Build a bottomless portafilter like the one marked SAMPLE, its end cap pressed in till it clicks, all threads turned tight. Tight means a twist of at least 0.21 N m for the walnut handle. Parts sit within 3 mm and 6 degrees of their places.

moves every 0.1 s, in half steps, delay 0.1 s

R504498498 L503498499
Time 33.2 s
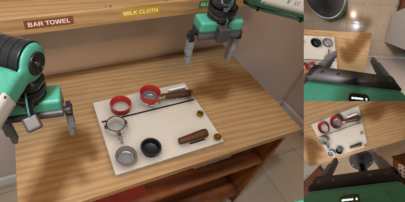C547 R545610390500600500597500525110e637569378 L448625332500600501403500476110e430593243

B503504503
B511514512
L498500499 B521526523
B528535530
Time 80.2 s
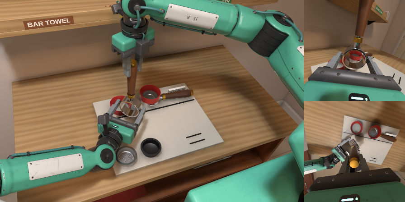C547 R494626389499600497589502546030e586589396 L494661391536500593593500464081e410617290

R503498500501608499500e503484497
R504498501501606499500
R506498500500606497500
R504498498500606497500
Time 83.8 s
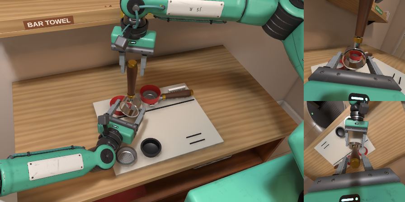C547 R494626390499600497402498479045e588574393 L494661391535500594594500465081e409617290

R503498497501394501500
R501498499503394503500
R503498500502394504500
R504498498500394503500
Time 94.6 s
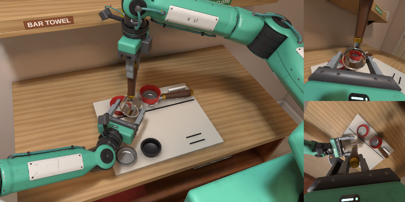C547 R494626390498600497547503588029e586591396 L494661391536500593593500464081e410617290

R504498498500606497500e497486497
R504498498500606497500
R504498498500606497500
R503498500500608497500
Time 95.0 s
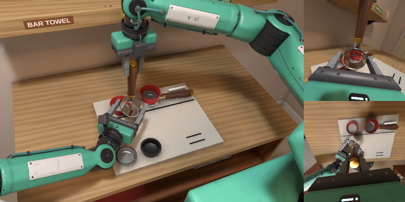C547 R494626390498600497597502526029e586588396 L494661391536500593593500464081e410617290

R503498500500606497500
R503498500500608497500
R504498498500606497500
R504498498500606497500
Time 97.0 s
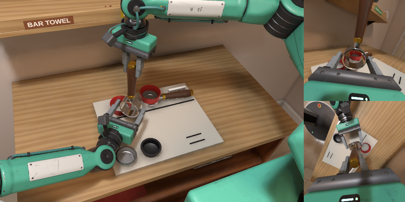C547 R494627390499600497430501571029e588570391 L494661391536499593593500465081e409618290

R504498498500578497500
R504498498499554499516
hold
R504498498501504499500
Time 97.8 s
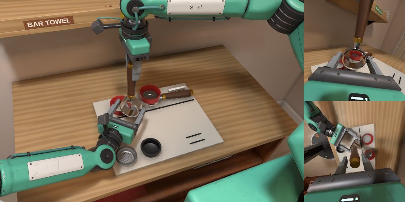C547 R494627390499600497451502587045e588568390 L494661391535500594594500465081e409617290

R504498498502412504500
R504498498501400501500
R503498500501396501500e495518506
R501498499500396503500
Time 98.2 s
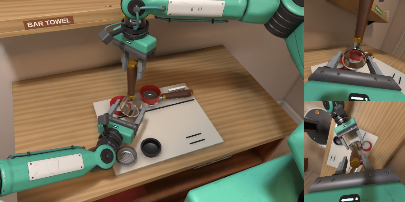C547 R494627390500600497409501542045e588572392 L494661391535500594594500465081e409617290

R503496497502398504500
R504498498502398504500
R503498500500398503500
R501500499501398501500
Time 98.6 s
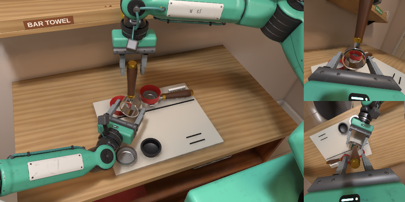C547 R494626390499600497411498455045e588577394 L494661391535500594594500465081e410617290

R503500497503396503500
R504498498500394503500
R504498498500396503500
R504498498500398503500
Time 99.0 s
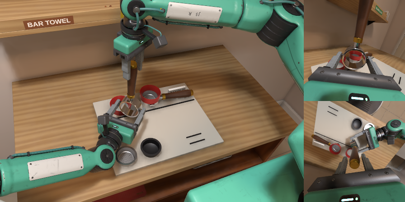C547 R494627390499600498460498408045e587581395 L494661391535500594594500465081e410617290

R503498500500398503500
R501498499500398503500
R503498497503396503500
R503498497502396504500
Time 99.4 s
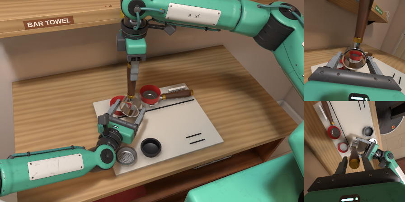C547 R494627390499600498547499412045e587584396 L494661391535500594594500465081e409617290

R503498500500398503500
R503498500501396501500
R503498497501396501500
R503498497500396503500
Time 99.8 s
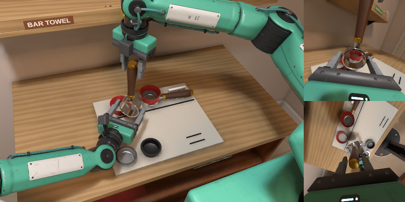C547 R494626390499600498593501462045e586587396 L494661391535500594594500465081e409617290

R504498498500396503500
R503498500500396503500
R503498500501396501500
R504498498501406501500
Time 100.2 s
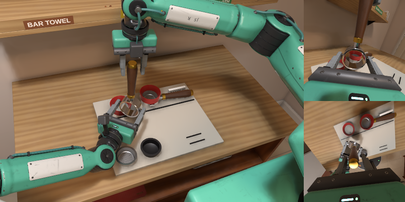C547 R494627390498600498592502540045e586590396 L494661391535500594594500465081e410617290

R503498497500426503500
R504498498500450503500
R504498498500478500500
hold
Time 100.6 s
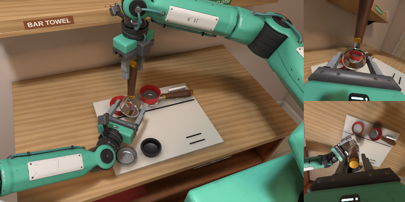C547 R494627390498600498562503578045e586591397 L494661391535500594594500465081e410617290

hold
hold
R503498500501500501460
R503498500501500501460
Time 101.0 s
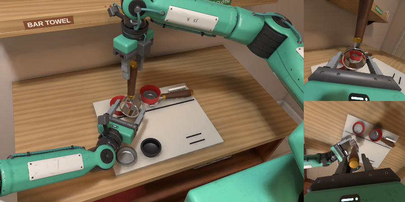C547 R494627390499600498562503579045e586591396 L494661391535500594594500465081e410617290

R504498498500500500460
hold
hold
R501498499500500500460
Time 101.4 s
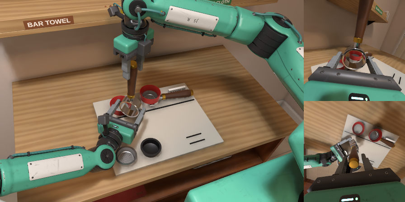C547 R494627390499600498562503579031e586591397 L494661391535500594594500465081e410617290

hold
hold
R504498498500514500500
R504498498500538500500e499492499
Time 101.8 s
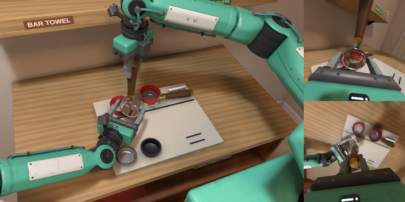C547 R494627390499600498563503578029e586591396 L494661391535500594594500465081e409617290

R504498498500564500500
R503498497499588499500
R501498499500600497500
R501498499501604499500
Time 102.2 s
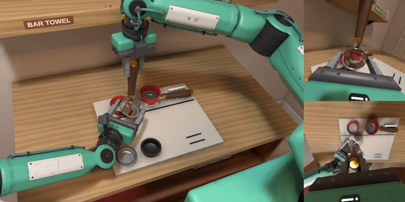C547 R494627390499600497594502533029e586589396 L494661391536500593593500464081e410617290

R503498500501602499500
R506498500501604499500
R504498498501604499500
R503498500501602499500
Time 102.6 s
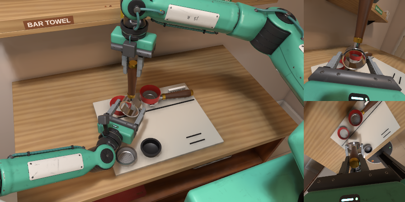C547 R494627390499600498590500456029e587586396 L494661391536500593593501464081e410617290

R503498500501602499500
R503498500501604499500
R504498498501604499500
R504498498501604499500
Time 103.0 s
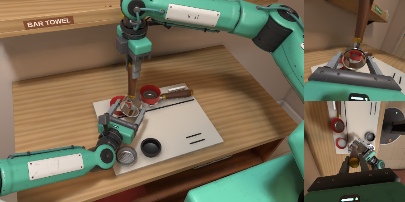C547 R494627390499600497532498405029e587584395 L494661391536500593593501464081e410617290

R504498498501604499500e501480496
R504498498503606497500
R504498498501602496500
R504498498501604496500
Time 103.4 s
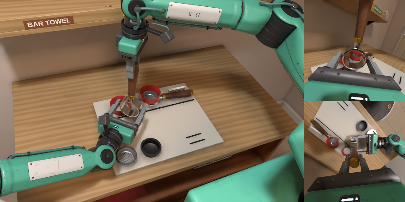C547 R494627390499600497454497411029e588580395 L495661391536499593593501464081e410617290

R504498498501604496500
R504498498501604496500
R504498498501592496500
R504498498503572497500
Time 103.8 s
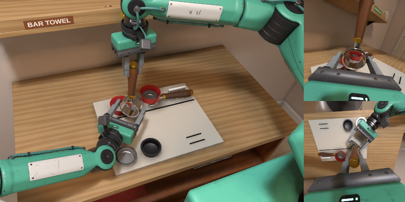C547 R494627390499600497405498470029e588576394 L494661391536499593593501464081e410618290

R504498498503560497500
R503498497500556497500
R503498497500556497500
R503498497500556497500
